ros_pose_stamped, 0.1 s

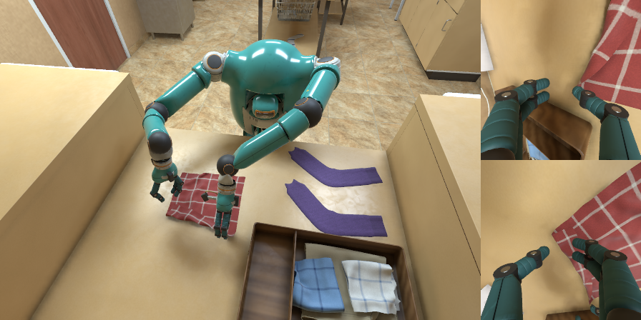R 594 -283 98, 22 -6 -97, -81 54 -22, 35, tips 0 -26 145, 12 25 147, -12 25 147. L 674 -50 70, 55 1 -84, -84 0 -55, 35, tips 0 27 145, 12 -25 147, -12 -25 147. Base. Camera 1010 120 878, -62 -17 -77, -22 98 -5
right_pose: {position: {x: 0.5938, y: -0.2834, z: 0.0985}, orientation: {x: -0.474, y: 0.873, z: -0.082, w: 0.083}}
right_gripper: {position: 0.0345}
right_thumb: {thumb_x: 0.0000, thumb_y: -0.0264, thumb_z: 0.1453}
right_index: {index_x: 0.0115, index_y: 0.0254, index_z: 0.1468}
right_middle: {middle_x: -0.0115, middle_y: 0.0250, middle_z: 0.1466}
left_pose: {position: {x: 0.6745, y: -0.0501, z: 0.0704}, orientation: {x: -0.679, y: 0.677, z: -0.199, w: 0.204}}
left_gripper: {position: 0.0346}
left_thumb: {thumb_x: 0.0000, thumb_y: 0.0265, thumb_z: 0.1452}
left_index: {index_x: 0.0115, index_y: -0.0251, index_z: 0.1466}
left_middle: {middle_x: -0.0115, middle_y: -0.0253, middle_z: 0.1468}
base: {forward: 0.0000, left: 0.0000, turn_left: 0.000}

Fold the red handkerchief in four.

right_pose: {position: {x: 0.5868, y: -0.2860, z: 0.0994}, orientation: {x: -0.528, y: 0.844, z: -0.066, w: 0.072}}
right_gripper: {position: 0.0401}
right_thumb: {thumb_x: 0.0000, thumb_y: -0.0292, thumb_z: 0.1453}
right_index: {index_x: 0.0115, index_y: 0.0283, index_z: 0.1468}
right_middle: {middle_x: -0.0115, middle_y: 0.0277, middle_z: 0.1466}
left_pose: {position: {x: 0.6534, y: -0.0523, z: 0.0878}, orientation: {x: -0.688, y: 0.686, z: -0.165, w: 0.169}}
left_gripper: {position: 0.0402}
left_thumb: {thumb_x: 0.0000, thumb_y: 0.0293, thumb_z: 0.1452}
left_index: {index_x: 0.0115, index_y: -0.0278, index_z: 0.1466}
left_middle: {middle_x: -0.0115, middle_y: -0.0282, middle_z: 0.1460}
base: {forward: -0.0001, left: 0.0000, turn_left: 0.000}
